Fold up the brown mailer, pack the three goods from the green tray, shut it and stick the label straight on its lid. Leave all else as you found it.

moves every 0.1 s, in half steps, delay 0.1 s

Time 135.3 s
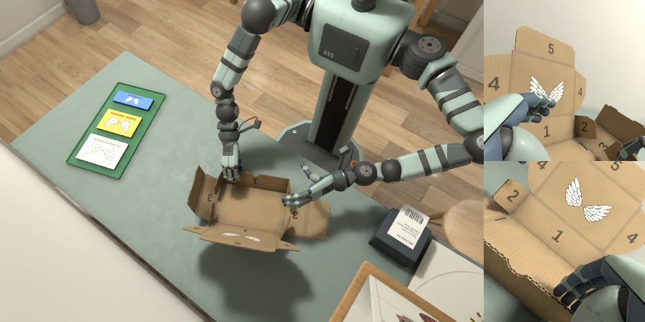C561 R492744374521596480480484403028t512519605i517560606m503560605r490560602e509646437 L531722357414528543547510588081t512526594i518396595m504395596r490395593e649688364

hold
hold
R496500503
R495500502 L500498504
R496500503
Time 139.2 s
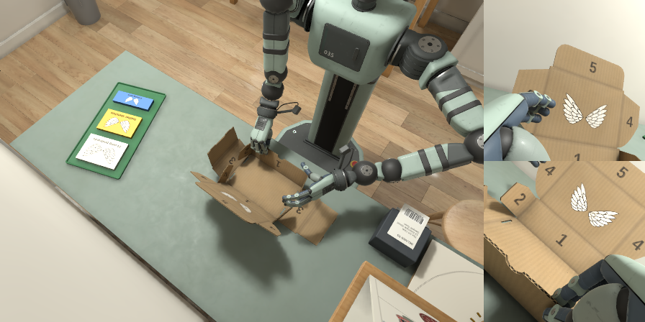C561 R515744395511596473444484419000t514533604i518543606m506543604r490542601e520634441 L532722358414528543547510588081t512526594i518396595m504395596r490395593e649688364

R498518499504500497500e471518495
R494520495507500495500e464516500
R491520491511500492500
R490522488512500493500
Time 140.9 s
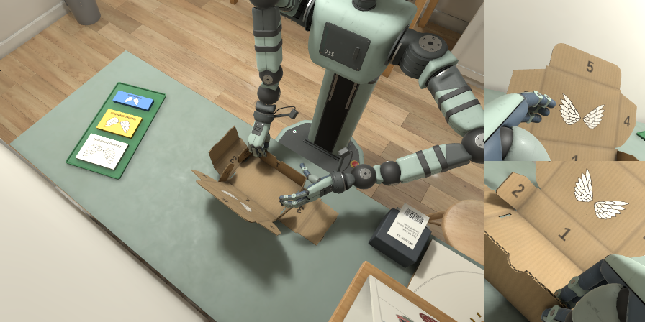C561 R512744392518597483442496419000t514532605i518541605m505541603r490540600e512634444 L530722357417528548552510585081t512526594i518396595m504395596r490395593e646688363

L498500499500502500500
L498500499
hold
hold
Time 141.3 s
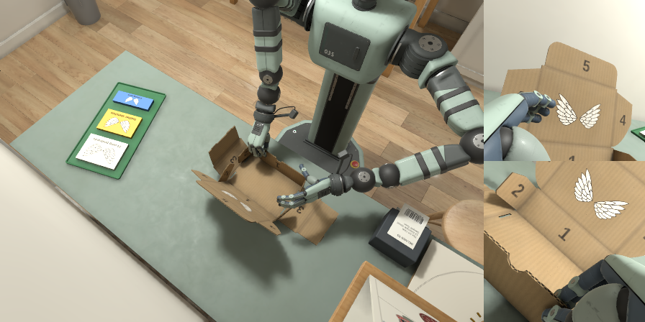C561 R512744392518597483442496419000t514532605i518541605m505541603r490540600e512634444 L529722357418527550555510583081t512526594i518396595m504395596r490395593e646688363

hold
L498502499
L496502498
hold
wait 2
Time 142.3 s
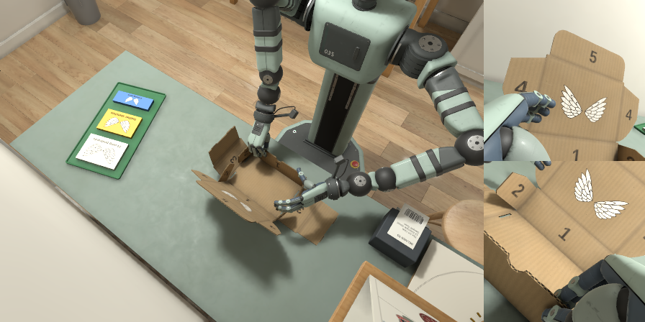C561 R512744392518597483442496419000t514532605i518541605m505541603r490540600e512634444 L527727355419527552555504584081t512526594i518396595m504395596r490395593e643689362

L489538490
L496528498503500499500
L501518503
L503512508
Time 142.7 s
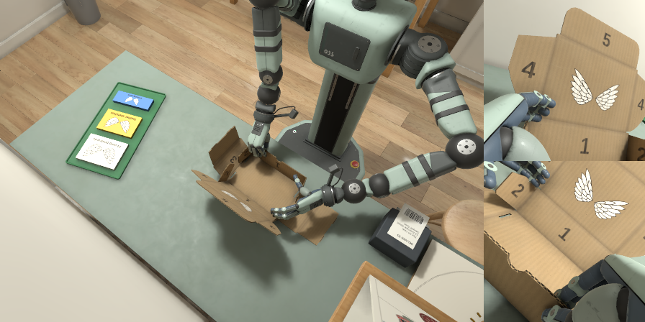C561 R512744392518597483442496419000t514532605i518541605m505541603r490540600e512634444 L525734353420527553555499584081t512526594i518396595m504395596r491394592e638691361

R498522499 L505510513498500499500r497502500
L507510517497500501500
R496522498 L509512518
L509512518500500500500r496502502
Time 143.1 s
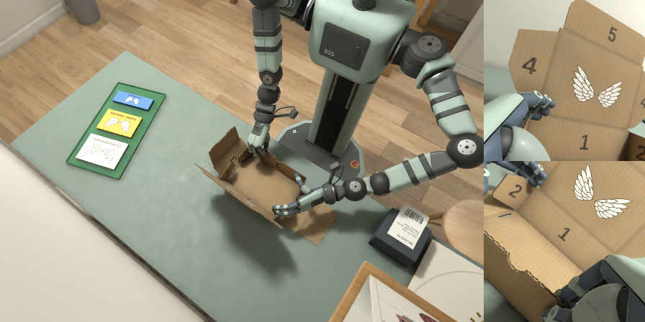C561 R512744392518597483442496419000t514532605i518541605m505541603r490540600e512634444 L527735355419528552555502584081t512526594i518396595m504395596r493394591e639692362

R496522498 L509514518500500500500
L508514520500500500500r495503502
L508516520r495503502
L507518517503500499500r494503502
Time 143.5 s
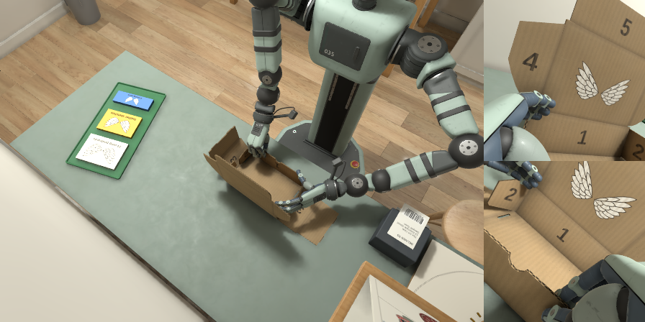C561 R512744392518597483442496419000t514532605i518541605m505541603r490540600e511634444 L529735359419528551554505584081t512526594i518396595m504395596r493394591e641693362

L507520512499500502500r494503502
L505524509494500504500
L504528506491500505500r493503502
L502528505490500506500r492502502
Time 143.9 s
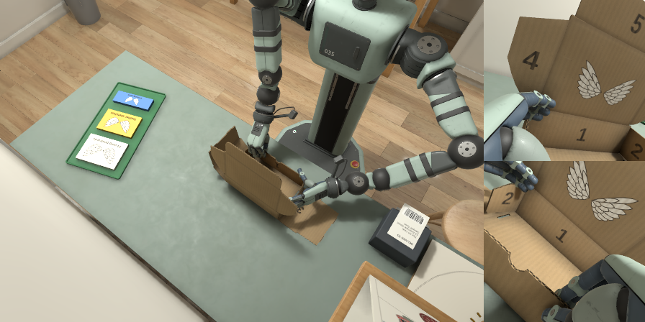C561 R512744392518597483442496419000t514532604i518541605m505541603r490541600e511634444 L530737361417527549554512583081t514526594i518396595m504395596r493396592e642695363

L500526504494502504500
R498524499 Lt493500500r491501502
L497524501502500496500t493500500
L497524501t492501500r491502502
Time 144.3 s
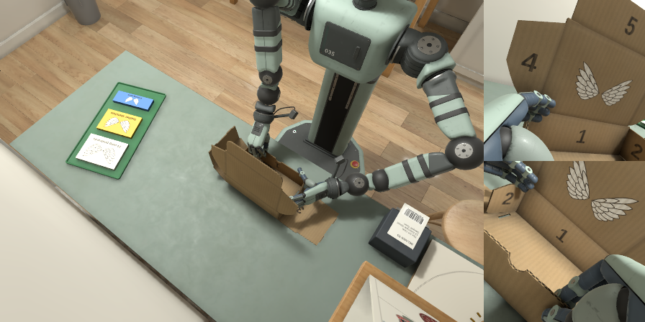C561 R512744392518597483442496419000t514532605i518541605m505541603r490540600e511634444 L530738361417527549554518582081t520525595i518396595m504395596r491395593e641697363

Lt490501499r491502501
hold
L497524501509500495500t488501499e503512504
L497526501512500493500t487501499
Lt486500499
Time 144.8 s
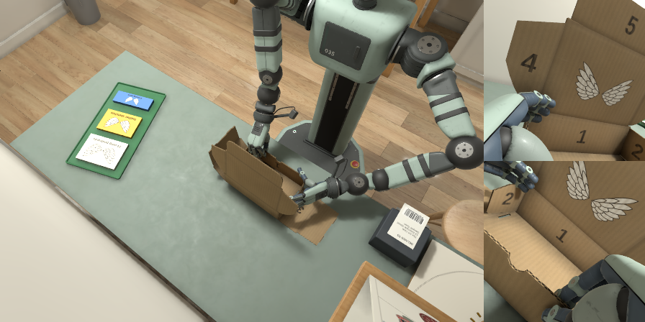C561 R512744392518597483442496419000t514532605i518541605m505541603r490540600e511634444 L530737361417527548554517583081t518526594i518396595m504395596r490395593e642697363

Lt486500499r490502501
Lt486500498
Lr489502501
R496522498t503530485i498483491m499495497r500499500 Lt486499499
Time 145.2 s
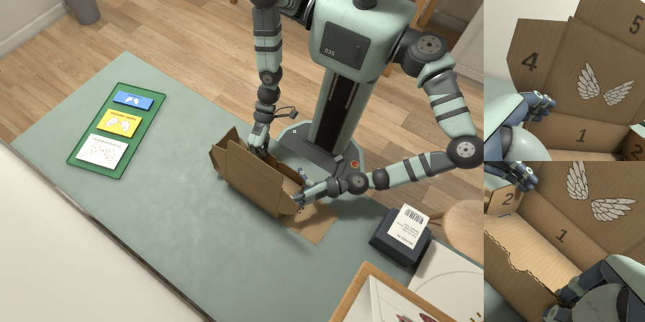C561 R512744392518597482442496419000t514532605i518541605m505541603r490540600e511634444 L530737361417527549554515583081t515527594i518396595m504395596r491395593e642697363

R496518498t501511496i499494497m499498499 Lt486499499
R496512498t500499500i501500500m501500500r500501500
R496506498i501500500m500501500 Lr489502500
R496500498i500501500r500501500
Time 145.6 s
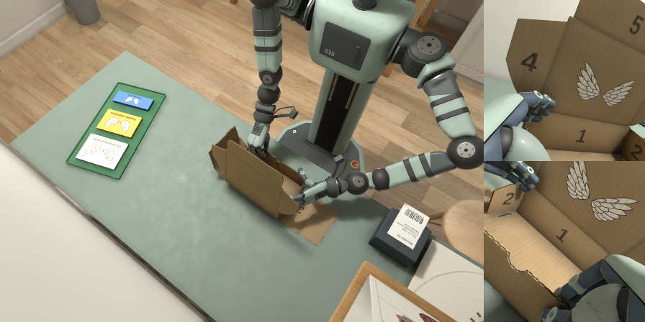C561 R512744392518597483442497419000t514530605i518543606m506542603r490541601e512634444 L530737361417527549554514583081t514527593i518396595m504395596r490395593e642697363

R496498498t500500499m500501500r500501500 Lt486498499
R496496498t500498500i500502500m501503500r500503500 Lt485498499
R496486498t499494500i500508500m501508501r500508500
R496472498t499491500i499515500m499512502r500508500 Lr489502501
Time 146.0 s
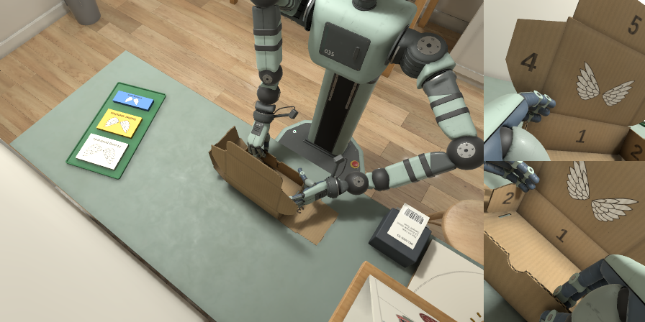C561 R512743392518597484442497418003t514528605i518544606m506544603r490544601e512633445 L530737361417527549554514583081t513528593i518396595m504395596r490395592e642697363

R494454499t499490500i499514500m498514502r500511501
R492444503t499490500i499512500m498514501r500513501 Lr488502501
R494460504t500490500i500510500m499513500r500511501 Lr488502502
Rt500489500i500511500m499512500r500514501
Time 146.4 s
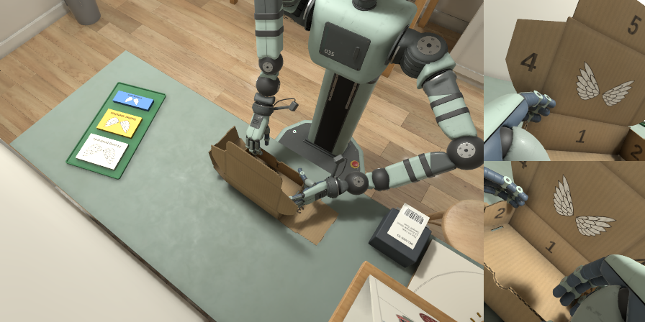C561 R511733392518597484442497418031t513517605i517560606m504561605r490558602e513627451 L530737361417527549554514583081t513528593i518396595m504395596r490395592e642697363

Rt500489500i500511500m499512500r500513500 Lt486498499
R497502496t500491500i500509500m499509500r500512500
Rt500495500m500505500 Lr489503501
Rm500501500r500504500
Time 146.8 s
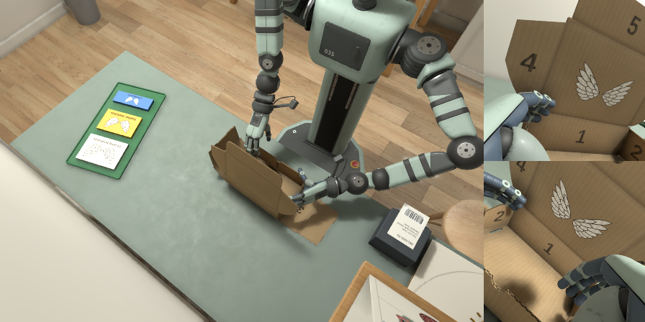C561 R511733392518597484442497418056t513505605i518573606m503575605r490573602e514625453 L530737361417527549554514583081t512528593i518396595m504395596r489394593e642697363

R494498499499496502500 Lr489503501
R478482505496478512500 Lr489503501
R459466511494460521500
R448456515493450528500
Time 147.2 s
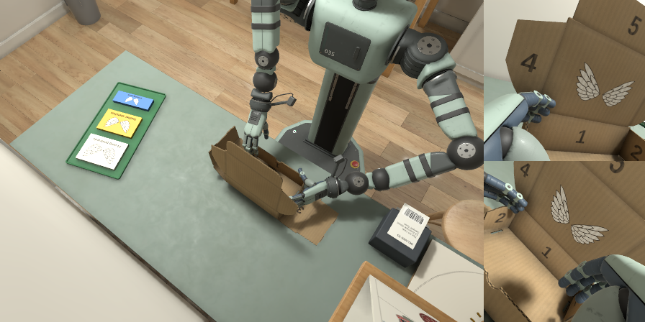C561 R508730393514598484452493413058t513504605i518574606m503575605r490575602e512625455 L530737361417527549554514583081t512528593i518396595m504395596r489395593e642697363

R446454515493448528500
R448454515493448528500
R448458515492450530500
R442472518488450530500
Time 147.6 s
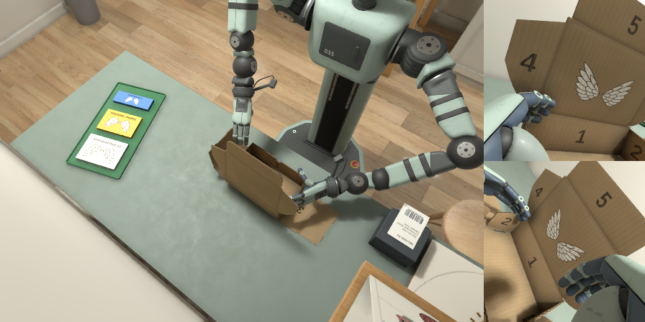C561 R497720397500598481490481402058t513504605i518574606m503575605r490575602e501622470 L530737361417527549554514583081t512528592i518396595m504395596r489395593e642697363

R435490519483450525500 Lt487498499r489502500
R429510523477450520500
R425524525473450518500
R422530526471450519500
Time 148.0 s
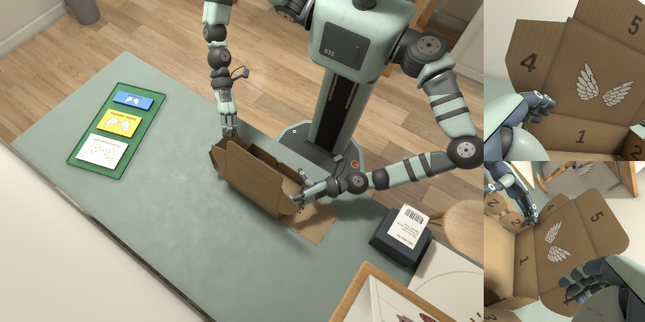C561 R484719402493594466529469409058t513504605i518574606m503575605r490575602e488628484 L530737361417527549554514583081t512528592i518396595m504395596r489396592e642697363

R423530524471452519500 Lr489501501
R424530523471452517500
R429530523472454515500
R454520515484470510500
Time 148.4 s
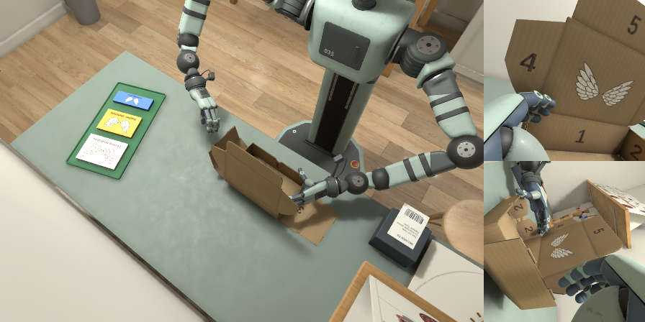C561 R467724407496583444563458434058t513504605i518574606m503575605r490575602e473645491 L530737361417527549554514583081t512528592i518396595m504395596r489394592e642697363

R485508504496490504500
R502500496 Lr490503501
Lt488498500
hold
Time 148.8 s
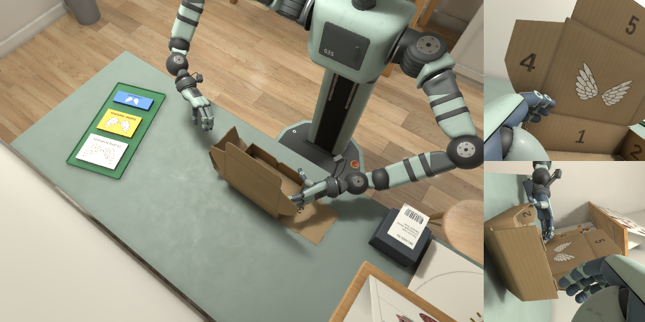C561 R464726409499580440570458442058t513504605i518574606m503575605r490575602e470652492 L530737361417527549554514583081t512528592i518396595m504395596r489395592e642697363

Lt488498500
R500502496
R499504493
R499504493 Lt488498499
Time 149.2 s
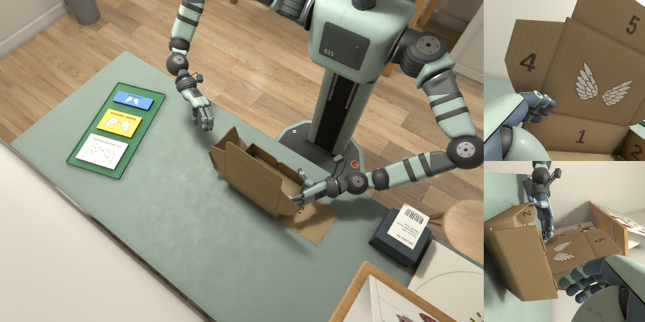C561 R464726409498580440569458442058t513504605i518574606m503575605r490575602e470652492 L530737361417527549554514583081t512527593i518396595m504395596r489395592e642697363

hold
hold
R506520483 Lr490502502
R511542470
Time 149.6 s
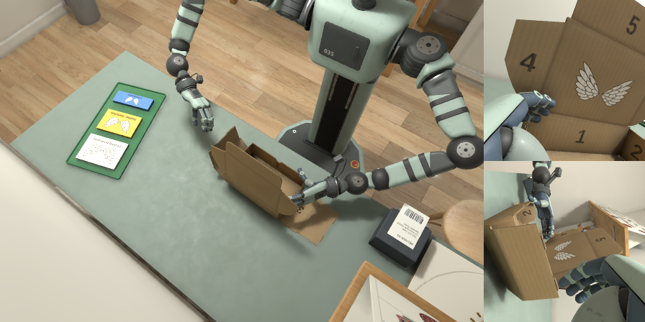C561 R464726408498580440569458442058t513504605i518574606m503575605r490575602e470653491 L530737361417527549554514583081t512527593i518396595m504395596r489395592e642697363

R513552464
R517546466
R528534467
R538520468
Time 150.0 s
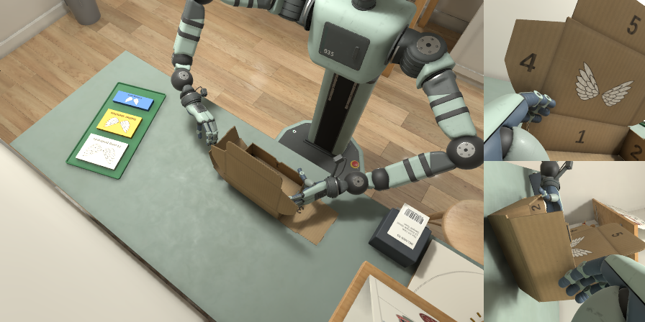C561 R467736401498580440569458442058t513504605i518574606m503575605r490575602e468659484 L529737361417527549554514583081t512527593i518396595m504395596r489395593e642697363

R544504466 Lr490502500
R545492462
R545490462
R545494462
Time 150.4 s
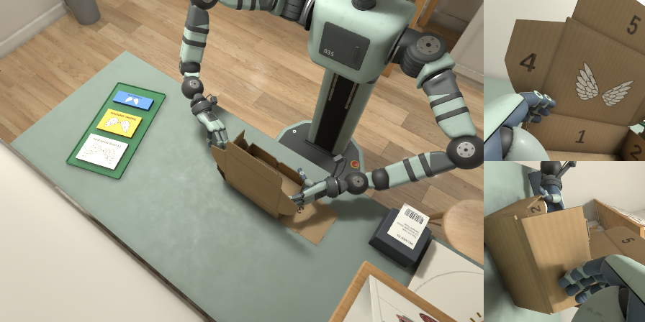C561 R476737394498580440569458442058t513504605i517574606m503575605r490575602e470658477 L530737361417527549554514583081t512527593i518396595m504395596r489395593e642697363

R546502460
R547510463
R545522464e506518470 Lt489498500
R538528468498498499500i501503499e503526470
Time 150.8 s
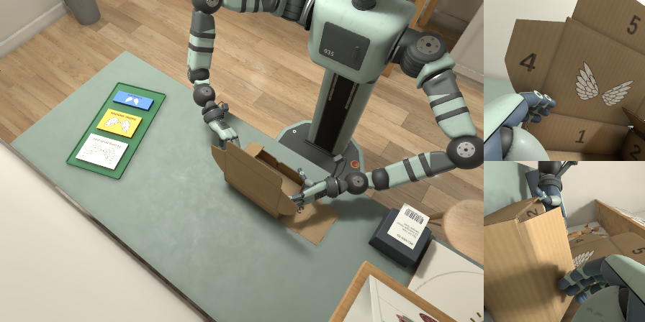C561 R486737386498580440569458442057t513504605i517572606m503575605r490575602e472657470 L530737361417527549554514583081t512527593i518396595m504395596r489395592e642697363

R521522479i501503499
R507510490
hold
hold
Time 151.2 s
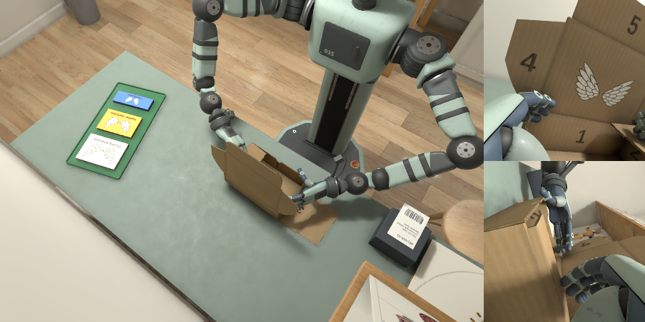C561 R490740382499580439570457442059t513504605i517576605m503575605r490575602e473661466 L530737361417527549554514583081t513527593i518396595m504395596r490395592e642697363

hold
R504506493i501496501m500498500r500498500
R509508487502500501500t500503500i500493501m500495500r500495500
R508510488504502506500
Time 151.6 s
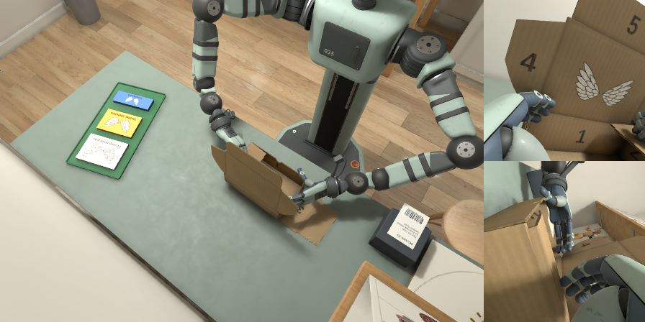C561 R490741382499580439570457442057t513504605i518575605m503574605r490574602e473661465 L530737361417527549554514583081t513527593i518396595m504395596r490395592e642697363

R504512491502504514500t500503500i501500500m500495500r500495500
R501514494505504522500t500503500i500502500m500495500r500495500
R498516495506504528500t500503500m500495500r500495500
R497514496507504530500t500503500m500495500r500495500
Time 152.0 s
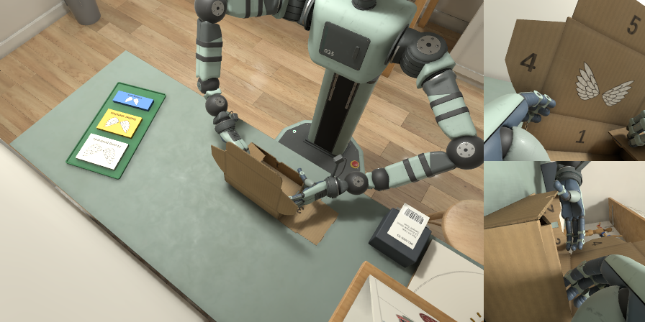C561 R491743380488581442573467440050t513508605i518573605m503567605r490568602e475659462 L530737361417527549554514583081t513527593i518396595m504395596r490395592e642697363

R496512498506504532500t500503500m500500499r500495500
R494512499505504529500t500504500m500501500r500495500 Lt488498499
R494514499505504527500t500504500r500495500
R492512498503502526500t500504500r500495500
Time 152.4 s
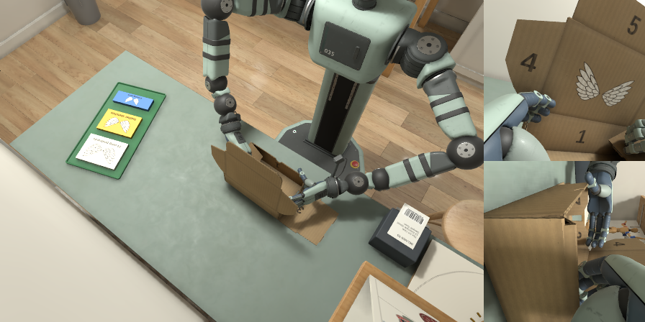C561 R490745380469578446576487437046t513511605i517574605m503567605r490562602e481653457 L530737361417527549554514583081t513527593i518396595m504395596r490395592e642697363

R491510500503500526500t500505500r500495500 Lt488498500
R487508505503500526500r500495500 Lr489502502
R488506507504500524500t500505500i501500500r500495500
R489502504502500514500t500505500r500497500 Lt487499499
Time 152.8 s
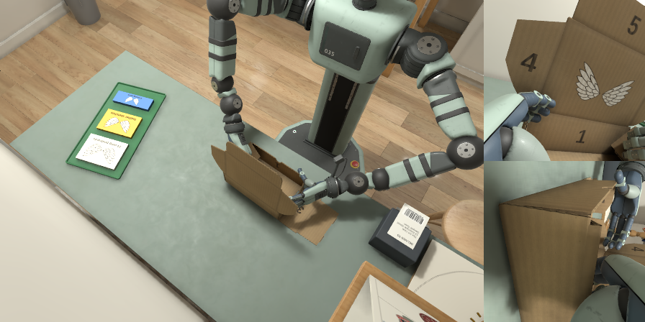C561 R488746381454572448577503436043t513516605i517576605m503568606r490557603e485649454 L530737361417527549554514583081t513527593i518396595m504395596r490394593e642697363

Rt500505500i500499500m500499500r500499499
Rt500505500
R493504501500502500500t500505500 Lr489504501
Rt499505500m500499500r500499500
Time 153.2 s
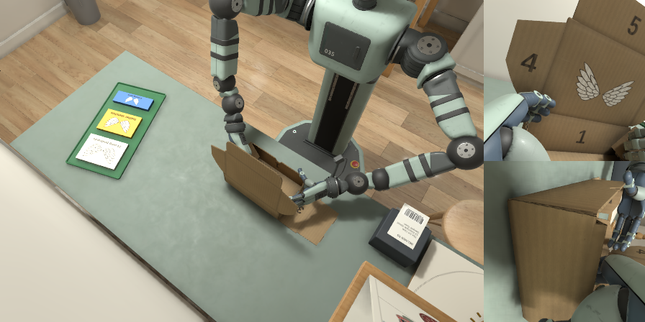C561 R487746381451570448577507437038t513522605i518577605m503569606r489557602e487648453 L530737361417527549554515583081t513528593i518396595m504395596r490394593e642697363

R495504502r500499500
Rt500505499
Rt500505499
Rt500504500 Lr489502500
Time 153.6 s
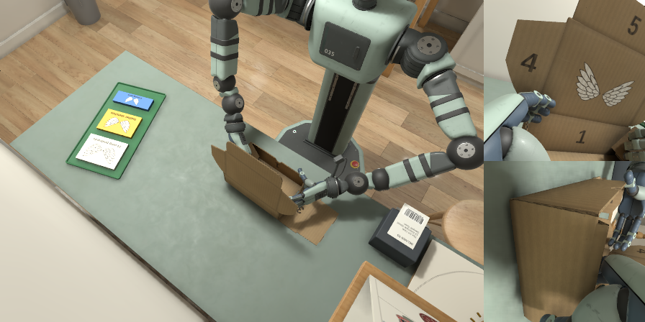C561 R487746382451570448577507436033t513527604i517577605m503569606r489558603e487648453 L530737361417527549554515583081t513528593i518396595m504395596r490395593e642697363

hold
Rt500502500
Rt500503500 Lt486498499
Rt500503500
Rt500503500
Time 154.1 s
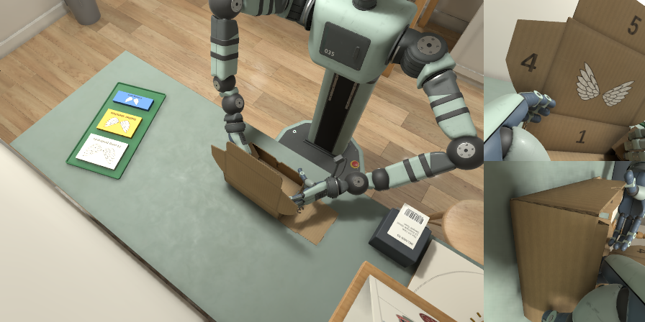C561 R487746382451570448577507436029t513531605i517577605m503569606r489558603e487648453 L530737361417527549554515583081t513528593i518396595m504395596r489395592e642697363

Rt500500499r500504500
Rt501513495i500490501m500495499r500508499 Lr489502502
Rt503526486i500481499m500490497
Rt505533480i500475498m500487497
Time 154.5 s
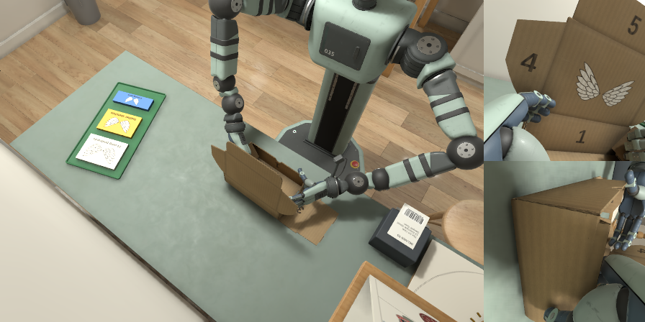C561 R486746382451570449577507436022t513536603i517574606m503567605r489563602e486648453 L530737361417527549554514583081t512528593i518396595m504395596r489395592e642697363

Rt504522487i500484498m500492498r500501500
Rt503521488i499485498m501491498r501496500
Rt504524486i499483498m501490498r501495500
Rt505527483i499481497m501489497r500495499
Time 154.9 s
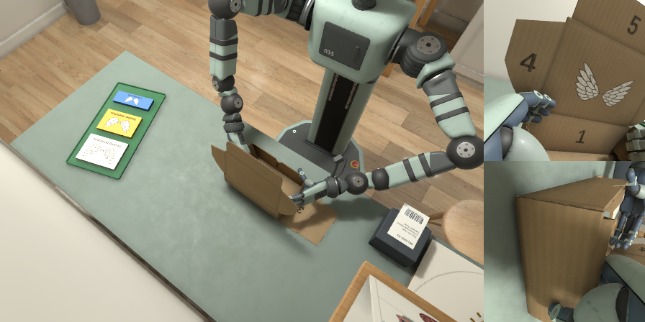C561 R486747382451570449576507436015t513539602i518569605m503565605r490564602e486648453 L530737361417527549554514583081t512528592i518396595m504395596r490395593e642697363

R500506500r500501500 Lr489502500
R496510503t505528482m500488497r500501500
R496516503t505527483i500481497r500500501
R497520501r500496500
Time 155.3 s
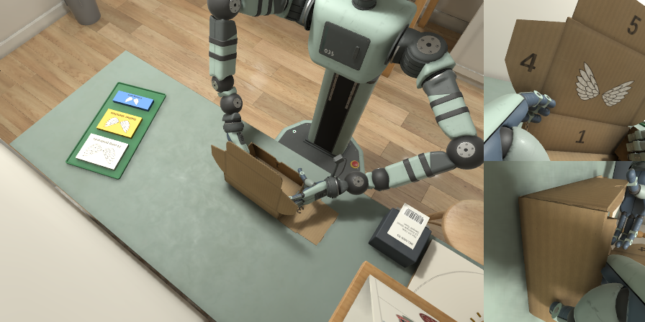C561 R485747383451570448577506436012t512542601i517568605m503565605r490563602e486649453 L530737361417527549554514583081t512528592i518396595m504395596r489395593e642697363

R500520500 Lt487499499
R501522498t508524485i499483496m501488497r500501500 Lr490502501
hold
Rt508526483i500484496m501491497 Lt493500499i500501500r494501501
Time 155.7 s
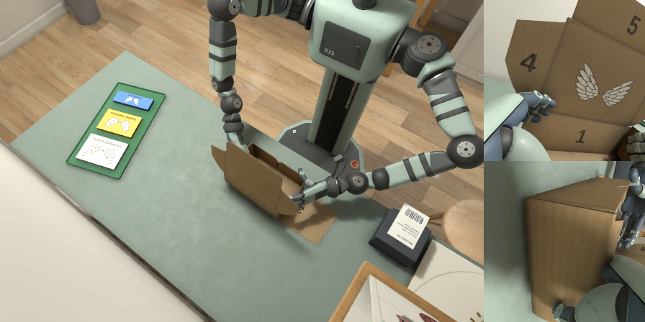C561 R485748383451569448576506436009t510542601i517565605m503563605r489562602e485650453 L530737361417527549554514583081t512528592i518396595m504395596r489395592e642697363

Rr500499500 Lt499495503i500504502m500502501r499501501
Lt500490506i500507503m500504501r500501501
Lt498485508i500509504m500506502
Lt496488506i500506502m499504501
